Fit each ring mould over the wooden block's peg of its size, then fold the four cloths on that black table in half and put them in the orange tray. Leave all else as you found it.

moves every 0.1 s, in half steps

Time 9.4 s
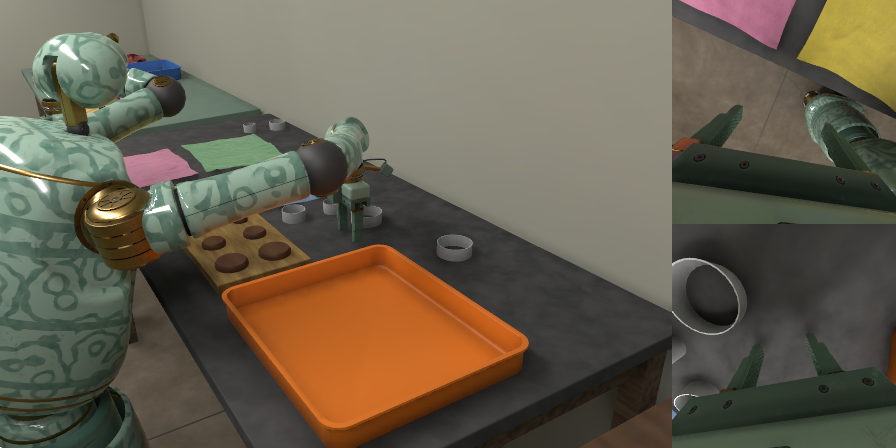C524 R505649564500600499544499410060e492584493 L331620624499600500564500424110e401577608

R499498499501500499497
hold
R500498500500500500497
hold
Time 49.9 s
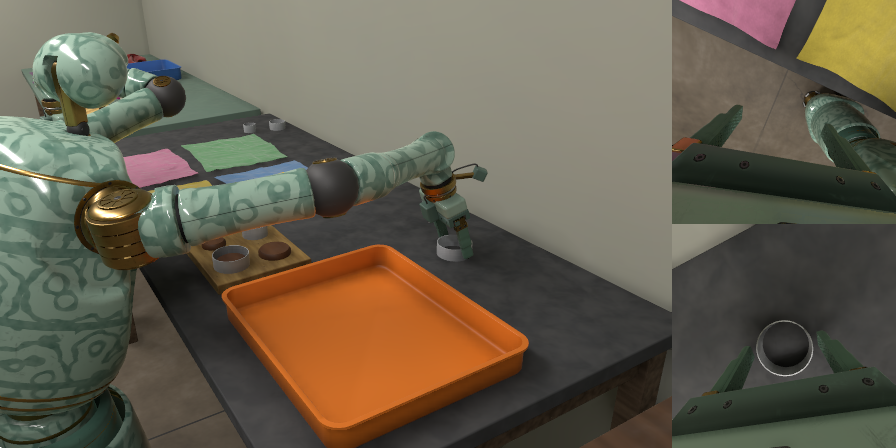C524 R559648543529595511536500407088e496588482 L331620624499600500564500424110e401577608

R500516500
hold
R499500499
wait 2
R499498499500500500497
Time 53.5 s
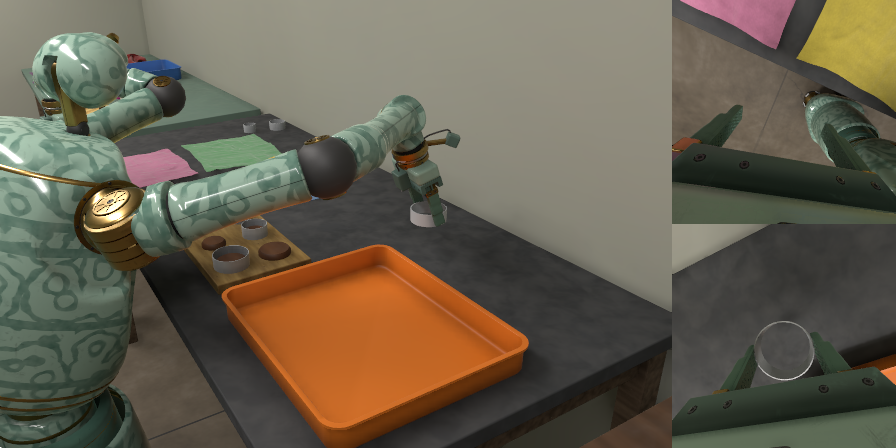C524 R543629542529595511536500407072e495575471 L331620624499600500564500424110e401578608

R414490497500500500500
R414494497500498500500
R414496497
R414498497
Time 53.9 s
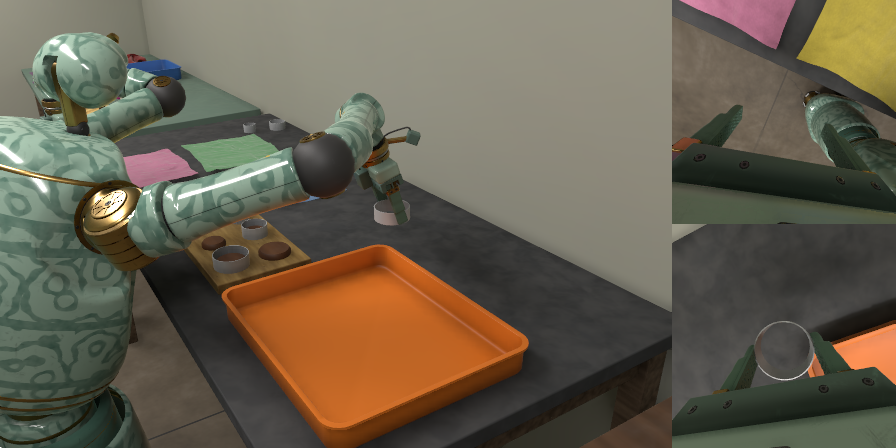C524 R525627542530595512537500407072e494572464 L331620624499600500564500424110e401578608

R414500497
R414498497
R414500497499498501500
R414500497
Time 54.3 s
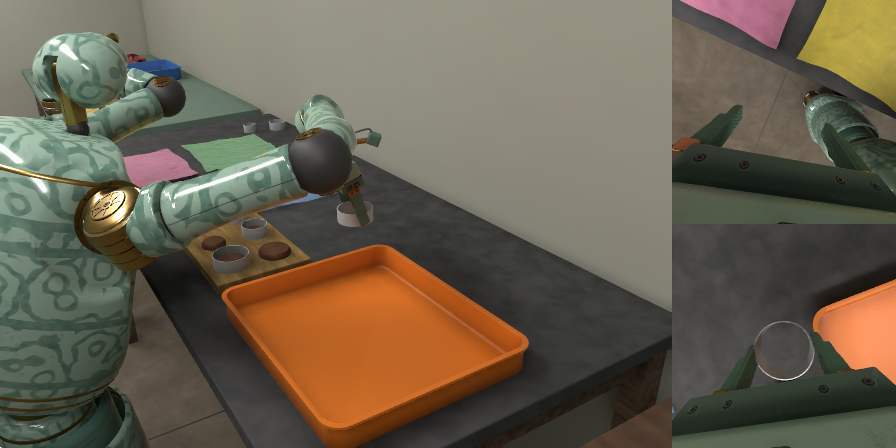C524 R506627541529595512538500407072e494570462 L331620624499600500564500424110e401578608

R414500497
R415502498
R414504497500498500500
R415506498
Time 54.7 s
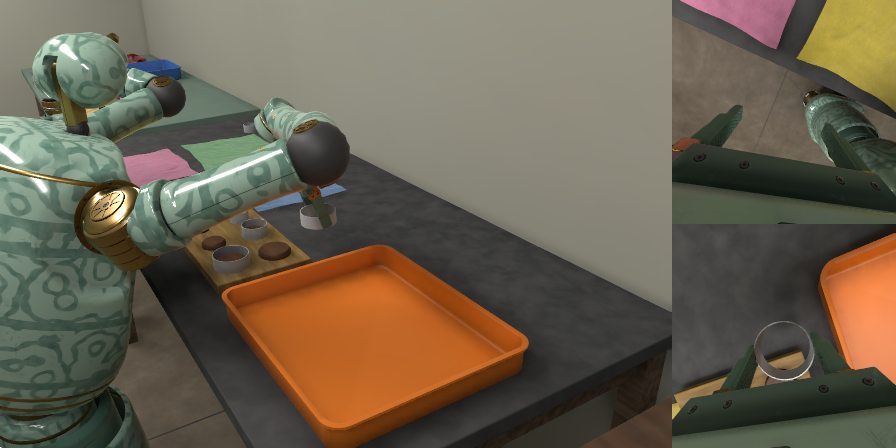C524 R487628540530595512538500408072e493568465 L331620624499600500564500424110e401578608

R417510497
R425514497
R435516499
R450522499
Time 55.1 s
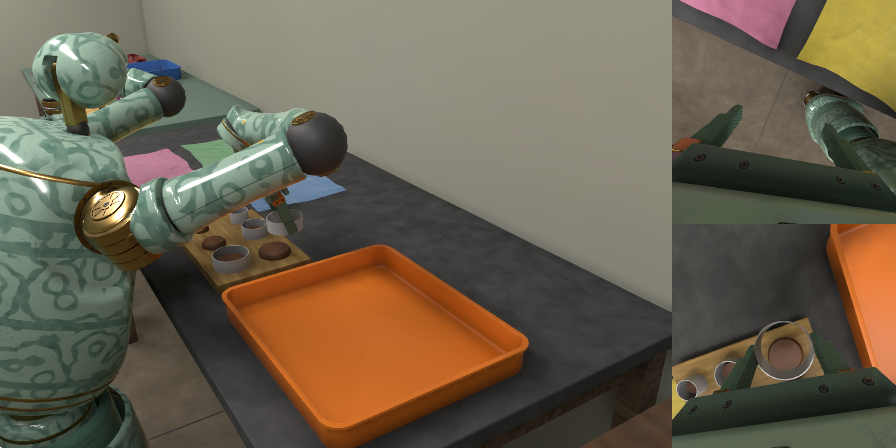C524 R472630540530595512538499408072e492567473 L331620624499600500564500424110e401578608

R465524499501498501500
R480520499
R493516498
R499510499
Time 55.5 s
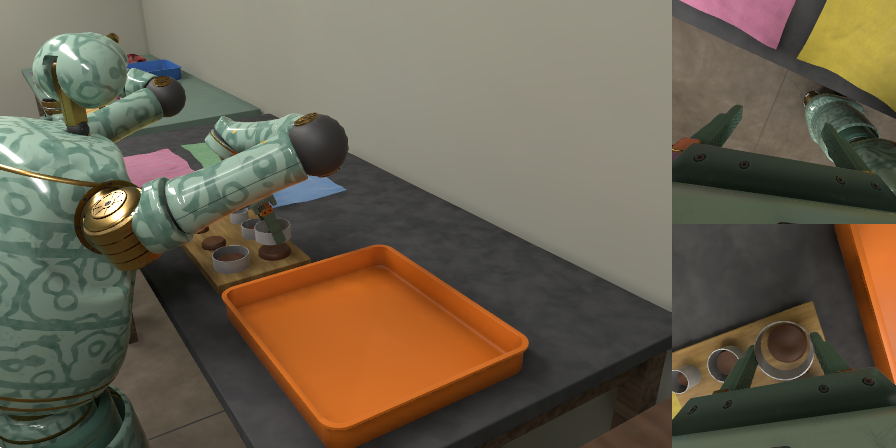C524 R466636540529595512539500408072e493569476 L331620624499600500564500424110e401577608

hold
hold
hold
R499502499
R499508499
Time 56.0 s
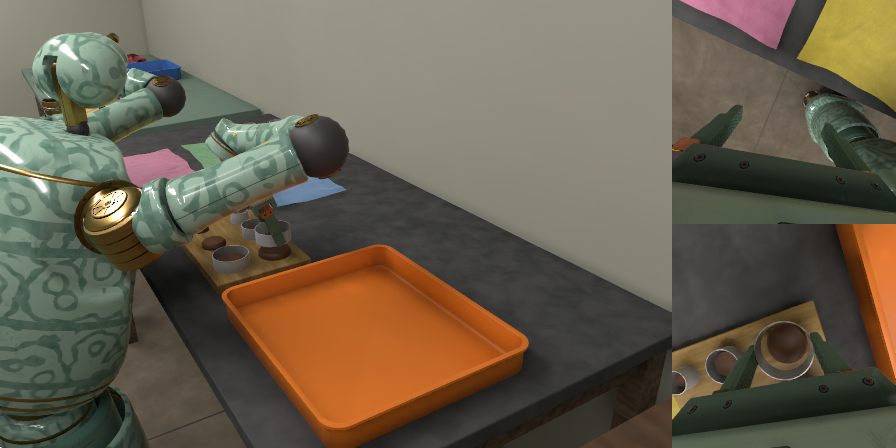C524 R466637540529595512539500408072e493569476 L331620624499600500564500424110e401577608

R499514499
R499516499
R499516499
R499516499
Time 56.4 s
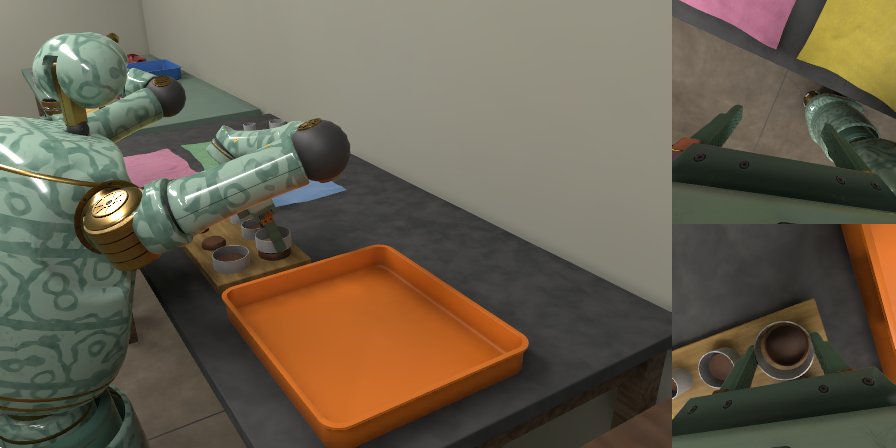C524 R466640540529595512539500408072e493571477 L331620624499600500564500424110e401577608

R499514499
R499512499
R499510499
R499508499
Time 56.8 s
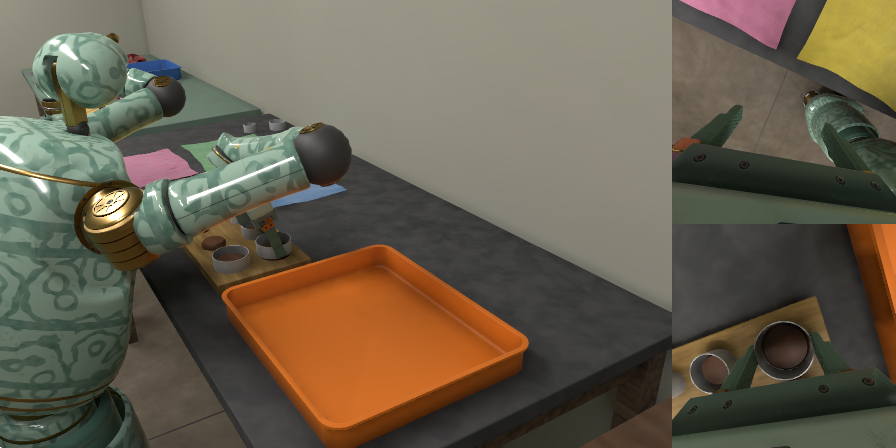C524 R466643540529595512539500408072e494573478 L331620624499600500564500424110e401577608

R499506499
R500504500
hold
hold
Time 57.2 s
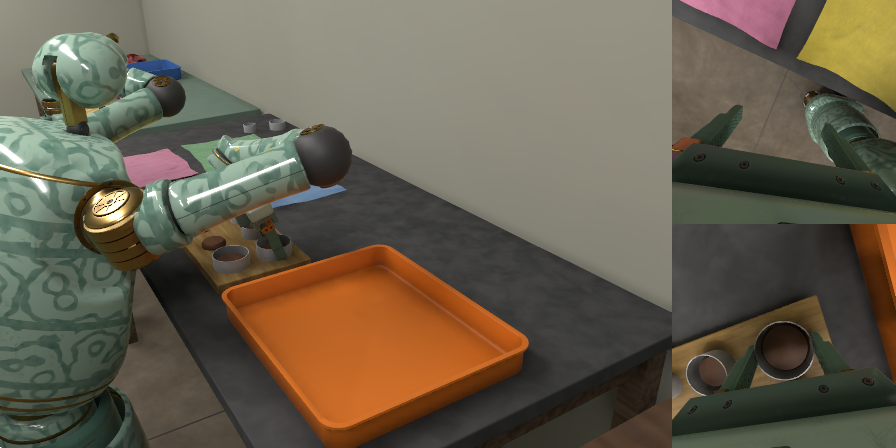C524 R466644540529595512539500408072e494574478 L331620624499600500564500424110e401577608

R499500499500500500514
hold
hold
hold
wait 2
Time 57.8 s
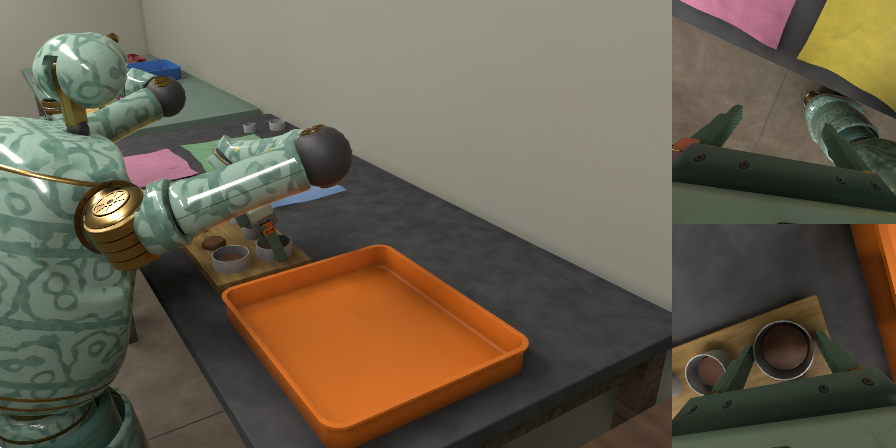C524 R466644539528595512539500408086e494574478 L331620624499600500564500424110e401577608

R500490500
R500478500
R499464499
R499450499
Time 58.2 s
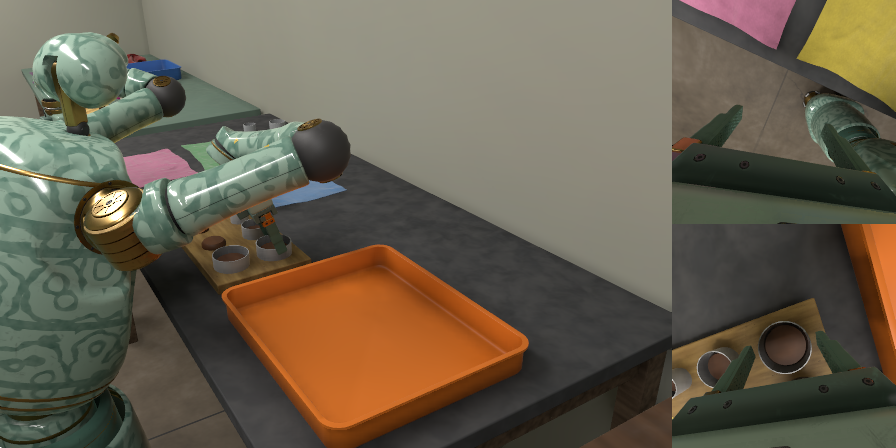C524 R466639539528595512539500408086e493571477 L331620624499600500564500424110e401577608

R500434497500502500500
R505424490499504501500
R514426471498510504500
R525434450500518508500
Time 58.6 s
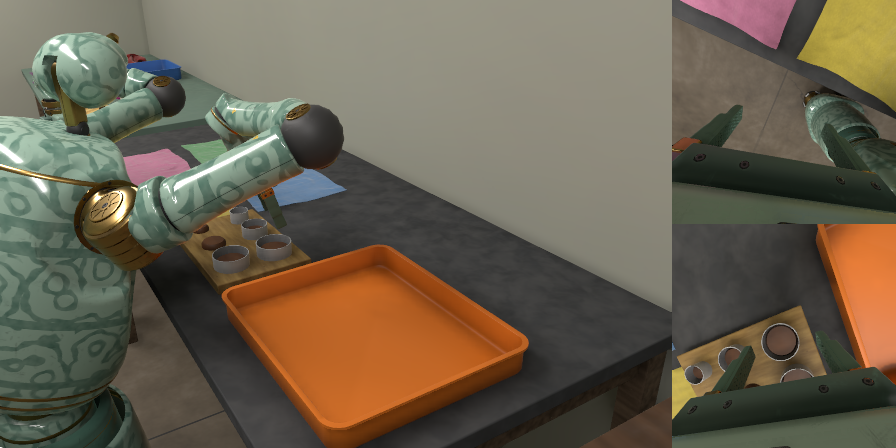C524 R468623535527596510534501406086e491564470 L331620624499600500564500424110e401577608

R535452434499524514500
R540466424498528515500
R541478423496530514500
R541484423496530514500
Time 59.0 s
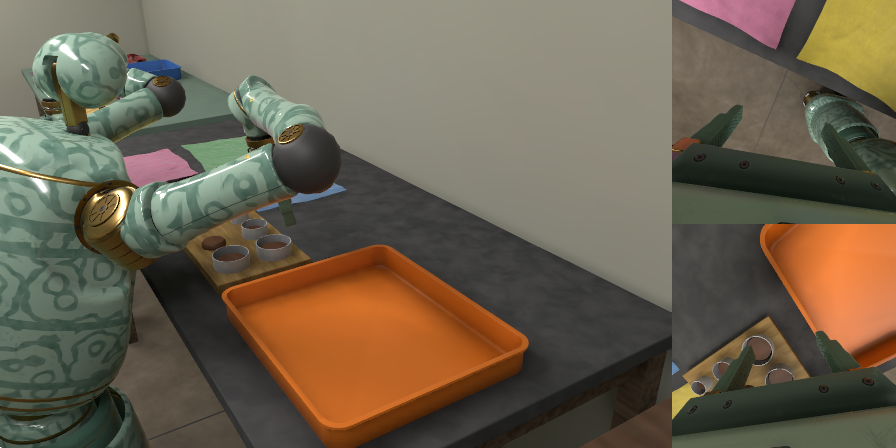C524 R477616519517598505514503401086e490565450 L331620624499600500564500424110e401577608

R541490420498530515500
R543492422498530515500
R538494428496528514500
R535496434498526513500
